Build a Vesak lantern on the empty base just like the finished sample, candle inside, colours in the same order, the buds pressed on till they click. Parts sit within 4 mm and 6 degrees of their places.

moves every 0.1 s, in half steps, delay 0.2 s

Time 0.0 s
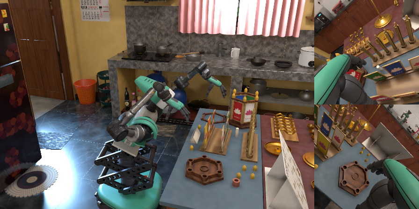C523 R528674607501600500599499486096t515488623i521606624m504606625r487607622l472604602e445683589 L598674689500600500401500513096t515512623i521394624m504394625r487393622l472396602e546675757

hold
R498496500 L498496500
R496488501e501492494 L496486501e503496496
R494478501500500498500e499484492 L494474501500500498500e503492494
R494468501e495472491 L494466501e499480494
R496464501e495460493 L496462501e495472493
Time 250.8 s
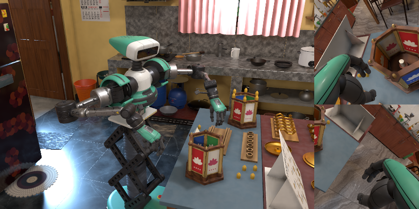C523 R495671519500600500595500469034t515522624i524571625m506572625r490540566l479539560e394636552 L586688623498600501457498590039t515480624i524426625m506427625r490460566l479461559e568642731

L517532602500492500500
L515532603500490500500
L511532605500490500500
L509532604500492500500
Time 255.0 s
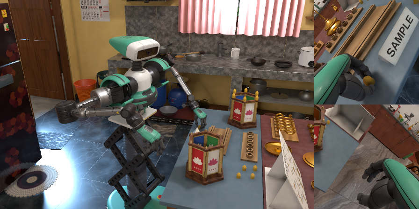C523 R495671519500600500595500469034t515522624i524571625m506572625r490540566l479539560e394637552 L578749721500600500434500575020t517468625i522433626m504433627r490460566l479461559e519638772

Lt500493498i500507498m501507498
Lt500491497
Lt500488497m501504499
Lt499485496i499504499
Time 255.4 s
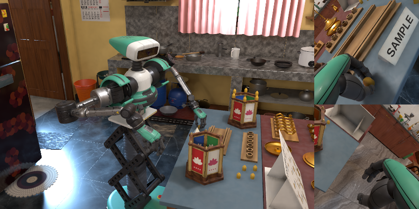C523 R495671519500600500595500469034t515522624i524571625m506572625r490540566l479539560e394637552 L578749721500600500434500575017t516469625i521437626m504437626r490460566l479461559e519638772

Lt499483496
L500498500
L500490500
L500480500
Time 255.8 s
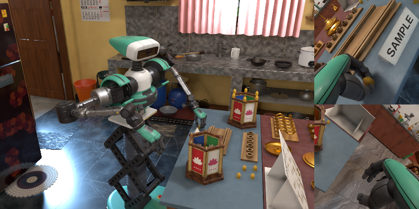C523 R495671519500600500595500469034t515522624i524571625m506571625r490540566l479539560e394637552 L578749721500600500434500575016t516467625i521435627m504435627r490460566l479461559e519637772

L500478500500498500500
L500482502
L500490500
hold
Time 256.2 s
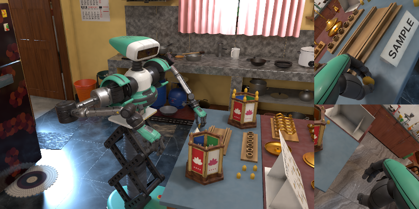C523 R495671519500600500595500469034t515522624i524571625m506571625r490540566l479539560e394637552 L578746721500600500433500574016t516466625i521435627m504434627r490460566l479461559e518634772

hold
hold
L500482500
L498462498
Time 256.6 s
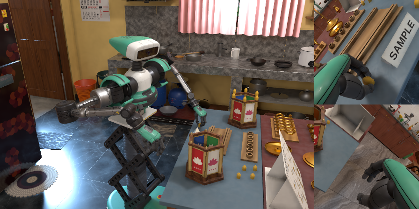C523 R495671519500600500595500469034t515522624i524571625m506571625r490540566l479539560e394637552 L578745721500600500433500574016t516466625i521435627m504434627r490460566l479461559e518634772

L499444492500502502500
L503432482
L507424465500506500500
L510422447500508500500
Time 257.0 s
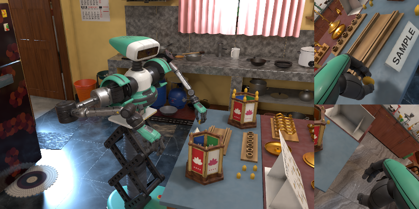C523 R495671519500600500595500469034t515522624i524571625m506571625r490540566l479539560e394637552 L578734719500600500434500575016t516466625i521435627m504434627r490460566l479461559e515627772

L515432427498512500500e513486496
L517444416498514502500e527506496
L518454406498516500500e542520492
L516462403498516500500
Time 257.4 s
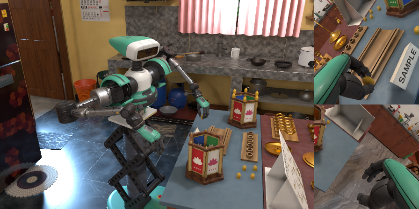C523 R495671519500600500595500469034t515522624i524571625m506571625r490540566l479539560e394636552 L582719705500600500440500580016t515466625i521435627m504434627r490460566l479461559e517623771

L515464401498516500500
L511462400498516500500
L503462401498516500500
L499462401498516500500
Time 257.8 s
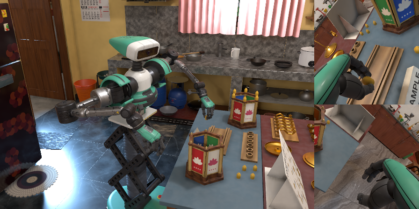C523 R495671519500600500595500469034t515522624i524571625m506572625r490540566l479539560e394637552 L585711685500600499450501586016t515466625i521435627m504434627r490460566l479461559e529629768

L492462402498516498500
L488464403498516500500
L484464403498516500500
L480464402498516500500
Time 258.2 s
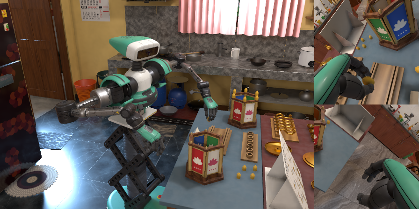C523 R495671519500600500595500469034t515522624i524571625m506571625r490540566l479539560e394637552 L584704664500600498460502592016t515466625i521435627m504434627r490460566l479461559e543635761

L476464403498516500500
L472462405498516500500
L469462406498516498500e557514432
L469464406498516498500e553510427
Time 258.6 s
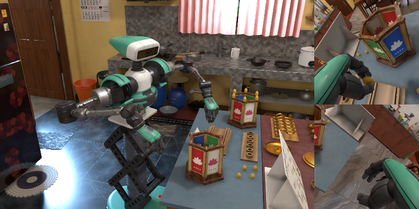C523 R495671519500600500595500469034t515522624i524571625m506571625r490540566l479539560e394637552 L580696643499600497471502596016t515466625i521435627m504434627r490460566l479461559e556641749

L471466409498516500500e550506423
L472470415498514500500
L476474428498512500500
L483478441498510500500
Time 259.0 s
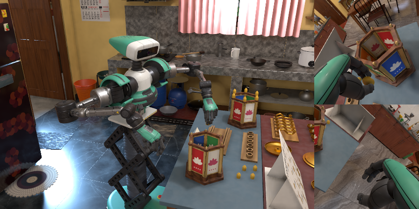C523 R495672519500600500595500469034t515522624i524571625m506571625r490540566l479539560e394637552 L574689623500600497483503598016t515466625i521435627m504434627r490460566l479461559e567642733

L487496462498506500500
L491510480498504500500
L497512493
hold
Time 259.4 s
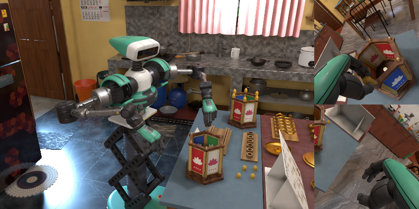C523 R495671519500600500595500469034t515522624i524571625m506572625r490540566l479539560e394637552 L571688614499600496488504599016t515466625i521435627m504434627r490460566l479461559e571644724

hold
hold
L500506500
L500512498
L500514498
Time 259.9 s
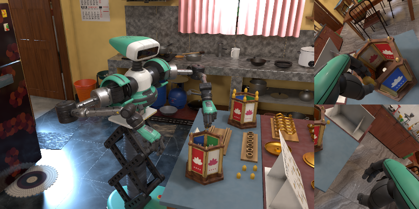C523 R495671519500600500595500469034t515522624i524571625m506572625r490540566l479539560e394637552 L572688614500600495488504599016t515466625i521435627m504434627r490460566l479461559e571644724

L500514500
L500516500
L498516500502500500500
L498510500
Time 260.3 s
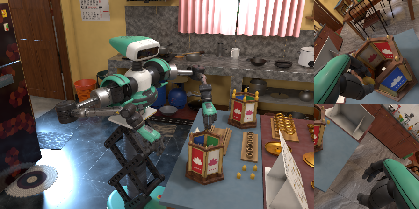C523 R495671519500600500595500469034t515522624i524571625m506572625r490540566l479539560e394637552 L572692614500600496488504599016t515466625i521435627m504434627r490460566l479461559e571645724

L500504500
hold
hold
Lt499500500i500503499m500503499
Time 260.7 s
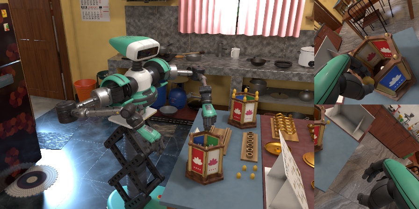C523 R495671519500600500595500469034t515522624i524571625m506571625r490540566l479539560e394637552 L571693613499600496488504599016t515466625i521435627m504434627r490460566l479461559e571646723

Lt500501500i500501500m500501500
L500502500i500499500m500499500
Lt500500499i500497500m500498500
Lt500501500i499497500m500497500
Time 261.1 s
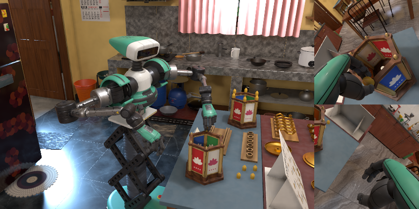C523 R495671519500600500595500469034t515522624i524571625m506572625r490540566l479539560e394637552 L571694613499600496488504599019t515468625i521435627m504434627r490460566l479461559e571646723

Lt500503500i499497500m500497500
Lt500509500i501494499m501493499
Li502497499m501497498
Lt500505499i503499499m502500498
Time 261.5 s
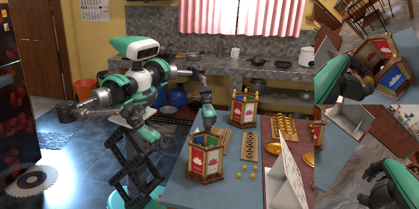C523 R495671519500600500595500469034t515522624i524571625m506571625r490540566l479539560e394637552 L571694613499600496488503599024t515470625i520431627m504431627r490460566l479461559e571646723

hold
Li501501500
hold
hold
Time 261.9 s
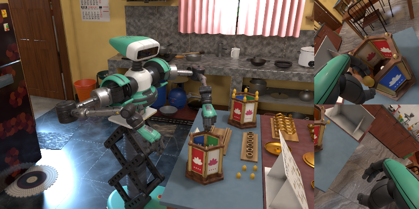C523 R495671519500600500595500469034t515522624i524571625m506571625r490540566l479539560e394637552 L571694613499600496488503599032t515476624i523430626m506430625r490460566l479461559e571646723

L500482500t500505500i500496500m500496500
L500462500
L500444502500504500500
L499436504500508500500
L496440514500518500500
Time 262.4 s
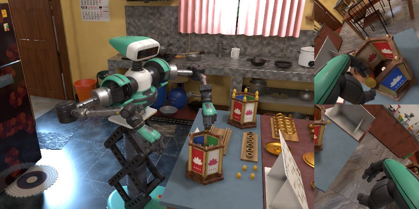C523 R495671519500600500595500469034t515522624i524571625m506571625r490540566l479539560e394637552 L571689613499600496488504599039t515480624i523426626m506426625r490460566l479461559e571644723

L488458528500528500500
L480496550502532498500e486492540
L474536567502534498500e478498555
L471558575502536500500
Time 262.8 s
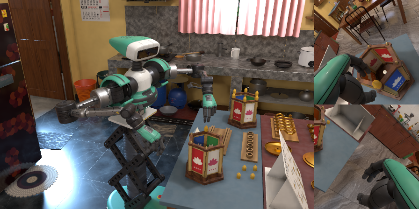C523 R495671519500600500595500469034t515522624i524571625m506571625r490540566l479539560e394636552 L570678618499600496504504600040t515481624i523426626m506426625r490460566l479461559e570641728

L468564578502536500500
L468566576504536501500
L469572572504536501500
L472580563502536500500
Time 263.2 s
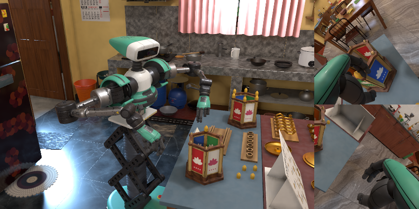C523 R495671519500600500595500469034t515522624i524571625m506571625r490540566l479539560e394637552 L563690633500600498529502596040t515481624i523426626m506426625r490460566l479461559e563642741

L478588553502534500500
L484596542502534500500
L489600531502532500500
L493598517500528500500
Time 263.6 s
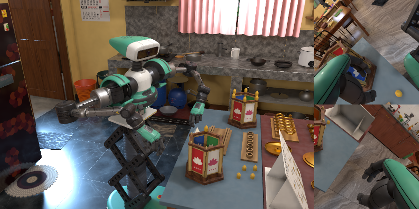C523 R495671519500600500595500469034t515522624i524571625m506571625r490540566l479539560e394637552 L557708646500600500553501585040t515481624i523426626m506426625r490460566l479461559e559646745

L497594508500524500500
L498582502500520498500e513528470
L498568502500516498500e510522471
L500548500500512500500
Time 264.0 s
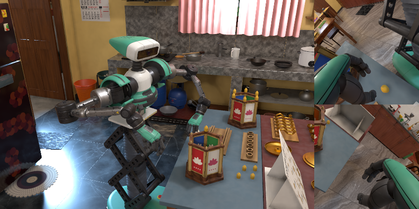C523 R495671519500600500595500469034t515522624i524571625m506571625r490540566l479539560e394637552 L556728649499600500569501573040t515481624i523426626m506426625r490460566l479461559e561653740

L500534500500508500500
L500518500
hold
hold
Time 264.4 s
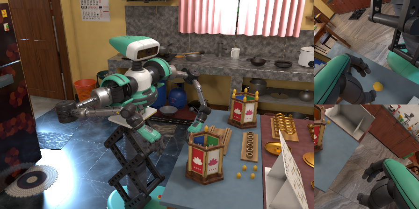C523 R495671519500600500595500469034t515522624i524571625m506571625r490540566l479539560e394636552 L556738649499600500574500567040t515481624i523426626m506426625r490460566l479461559e562656737

hold
L500514500
L502530500
L500540500502502500500
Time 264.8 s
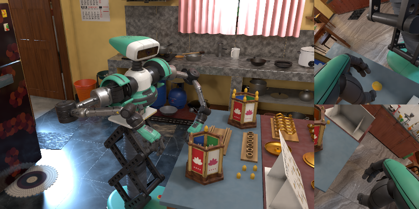C523 R495671519500600500595500469034t515522624i524571625m506571625r490540566l479539560e394636552 L556739649500600500574500567040t515481624i523426626m506426625r490460566l479461559e562656737

L502540498
L500534498
L500526500
L500514500
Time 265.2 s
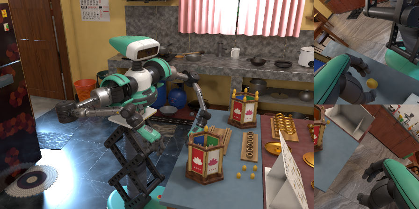C523 R495671519500600500595500469034t515522624i524571625m506571625r490540566l479539560e394636552 L556748649499600501575500567040t515481624i523426626m506426625r490460566l479461559e562660734

hold
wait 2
Lt501491501i498504501m497504501
hold
Lt501490500m498504501
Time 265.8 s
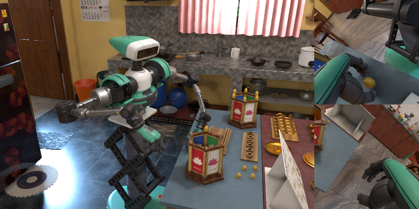C523 R495671519500600500595500469034t515522624i524571625m506571625r490540566l479539560e394636552 L556750649500600501575500566040t515481624i523426626m506426625r490460566l479461559e562661733

Lt501491500i500505500m500505501
Li500506500m500505500
Li500506500m500506500
Li499507499m500507499
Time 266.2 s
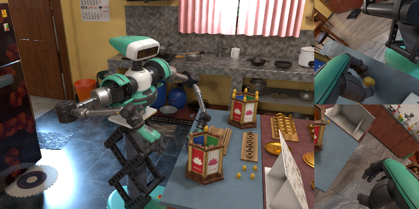C523 R495671519500600500595500469034t515522624i524571625m506571625r490540566l479539560e394636552 L556750649500600501575500566022t517469625i522432627m504432627r490460566l479461559e562661733

Lt499497499i499509498m501507499
Lt499498499m501508498
Lt498497499m501506498
Lt498495498
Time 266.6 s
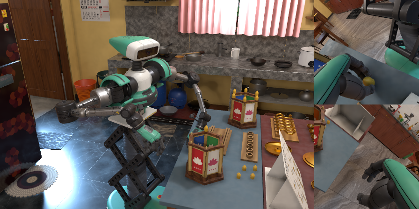C523 R495671519500600500595500469034t515522624i524571625m506571625r490540566l479539560e394636552 L556750649500600501575500567017t516470625i521437626m504438627r490460566l479461559e562661733

Lt498491498i500503499
L500498502t499488497
L500488502
L500480500
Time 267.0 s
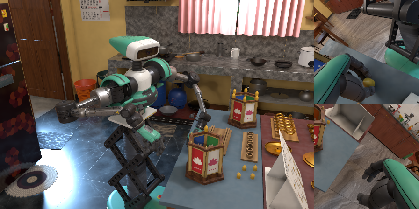C523 R495671519500600500595500469034t515522624i524571625m506571625r490540566l479539560e394636552 L556750649500600501575500567017t515471625i521439626m504439626r490460566l479461559e562661733

L500478500
L500482500
L500488500
hold
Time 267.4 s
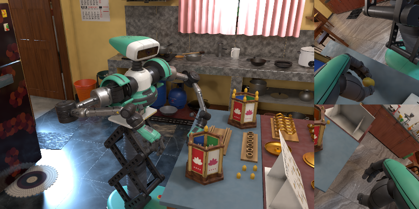C523 R495671519500600500595500469034t515522624i524571625m506571625r490540566l479539560e394636552 L556746650500600501575499566017t515470625i521438626m504438626r490460566l479461559e562659735

hold
hold
L500482500
L500462500
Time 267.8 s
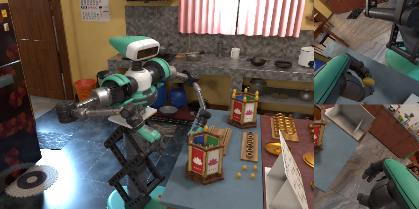C523 R495671519500600500595500469034t515522624i524571625m506571625r490540566l479539560e394636552 L556745650500600501575500567017t515470625i521438626m504438626r490460566l479461559e562659735

L500444500
L500430500500498500500
L499414494e502464516
L498404488500496500500e504462511
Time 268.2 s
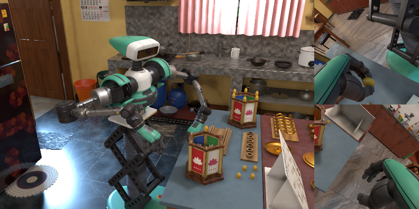C523 R495671519500600500595500469034t515522624i524571625m506571625r490540566l479539560e394636552 L556734649500600501574500567017t515470625i521438626m504438626r490460566l479461559e562655738

L496402475500494500500
L493404465500490500500
L491408450500486500500
L489416440500484500500
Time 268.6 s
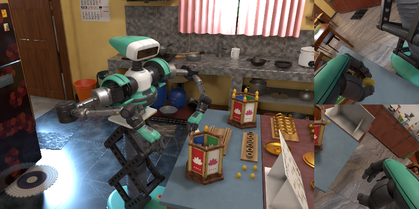C523 R495671519500600500595500469034t515522624i524571625m506572625r490540566l479539560e394636552 L555713644500600500571499570017t515470625i521438626m504438626r490460566l479461559e563648739

L487426427498480498500
L485434421498478498500
L484440417498476498500
L484442415498476498500e527486429
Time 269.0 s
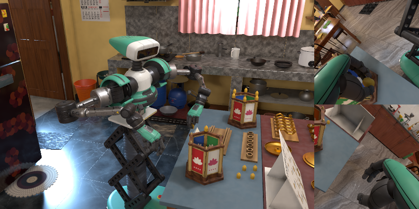C523 R495671519500600500595500469034t515522624i524571625m506572625r490540566l479539560e394636552 L553697630502600500560499580017t515470625i521438626m504438626r490460566l479461559e568647730

L486444417496476497500e523480429
L487452421496478497500e518482432
L488474433498480500500e513490441
L490496448498484500500
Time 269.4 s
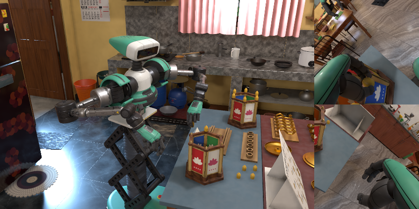C523 R495671519500600500595500469034t515522624i524571625m506571625r490540566l479539560e394636552 L551686612503600499546499589017t515470625i521438626m504438626r490460566l479461559e573643715

L494514471
L498522490
L500518500
L500506502498498500500
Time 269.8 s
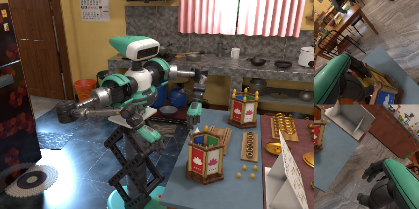C523 R495671519500600500595500469034t515522624i524571625m506571625r490540566l479539560e394636552 L549687604504600499539499592017t515470625i521438626m504438626r490460566l479461559e574644708

hold
L500500500
hold
L500506498
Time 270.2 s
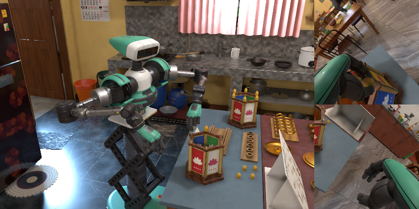C523 R495671519500600500595500469034t515522624i524571625m506571625r490540566l479539560e394636552 L549688604504600498539500592017t515470625i521438626m504438626r490460566l479461559e574644709

L500512498
L500514500
L500514500
L500516500500500498500
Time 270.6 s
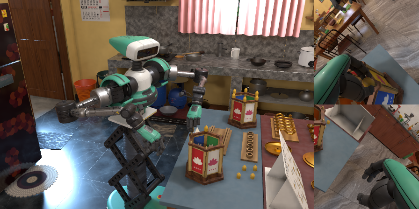C523 R495671519500600500595500469034t515522624i524571625m506571625r490540566l479539560e394636552 L549690604504600498539500592017t515470625i521438626m504438626r490460566l479461559e574645708

L500518500
L500512500
hold
hold
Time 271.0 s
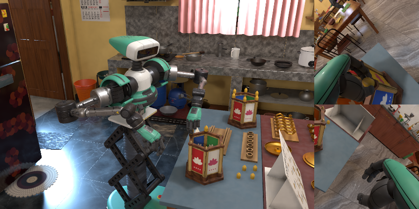C523 R495671519500600500595500469034t515522624i524571625m506572625r490540566l479539560e394636552 L549694604504600499539500592017t515470625i521438626m504438626r490460566l479461559e574647708

Lt499497499i500503499m500504498
Lt500499500i500501500m500501500
L500500500t500501500i500499500m500499500
Li500498500m500498500
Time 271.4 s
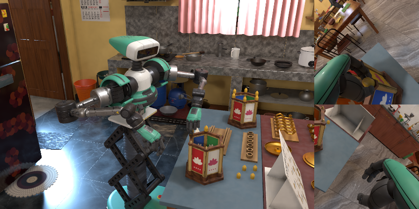C523 R495671519500600500595500469034t515522624i524571625m506571625r490540566l479539560e394636552 L549694604505600499539500592018t514471625i521439626m504438626r490460566l479461559e574647708

Lt500501500i500497500m500498500
Lt500502500i499497500m500497500
Lt500505500i500495500m500495500
Lt500505499i501494499m501494499
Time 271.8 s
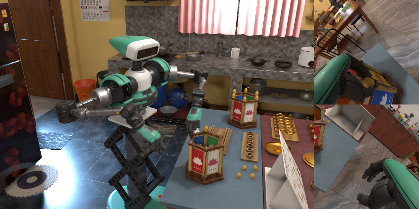C523 R495671519500600500595500469034t515522624i524571625m506571625r490540566l479539560e394636552 L549694604505600499539500592022t514472625i521436626m504435627r490460566l479461559e574647708

Lm502496499
Li502498500
Lt501500500
hold
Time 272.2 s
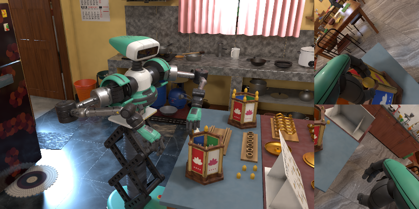C523 R495671519500600500595500469034t515522624i524571625m506571625r490540566l479539560e394636552 L549694604505600499539500592032t514477624i523430625m506430626r490460566l479461559e574647708

hold
L500480500t500504500i500496500m500496500
L502460502
L509446507500498500500
L522444515502496500500
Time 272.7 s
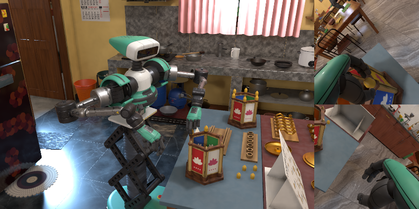C523 R495671519500600500595500469034t515522624i524571625m506571625r490540566l479539560e394636552 L550690604505600498539500592037t515479624i523427626m506427626r490460566l479461559e574645708

L546456529502490500500
L568472545500486500500e493478558
L572482547500484500500e491484559
L563484542500486500500
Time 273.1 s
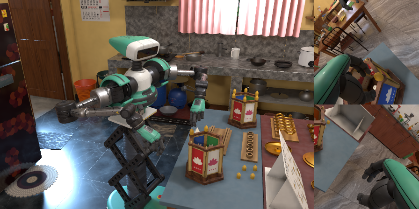C523 R495671519500600500595500469034t515522624i524571625m506572625r490540566l479539560e394636552 L558681610505600499532499595040t515480624i523426626m506426626r490460566l479461559e574641715

L546488529500490500500
L532492519500494500500
L515498510
hold
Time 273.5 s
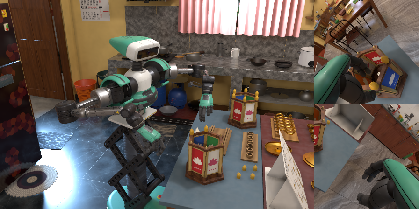C523 R495671519500600500595500469034t515522624i524571625m506571625r490540566l479539560e394637552 L569678617505600499525500597040t515480624i523426626m506426626r490460566l479461559e572640723

L500500500
hold
B500501499
B501501492
B502501480
B503501465
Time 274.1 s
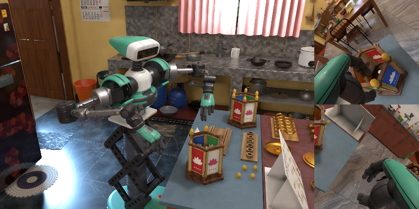C523 R494671519500600500595500468034t515522624i524571625m506572625r490540566l479539560e393637553 L569678617505600499526500597040t515480624i523426626m506426626r490460566l479461559e572640723

B504502452
B505503441
B506504432
B507504427
